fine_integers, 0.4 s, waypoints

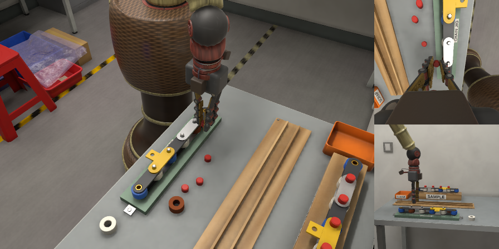R 339 -445 873, -1 1 -100, -98 19 1, 17. Base. Camera 531 -1027 1481, -27 64 -72, 93 37 -1
33901,-44533,87287,19951,-24265,-127,1698,0,0,0

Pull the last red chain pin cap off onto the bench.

38005,-46410,82321,19962,-24270,29,820,-3,-3,1
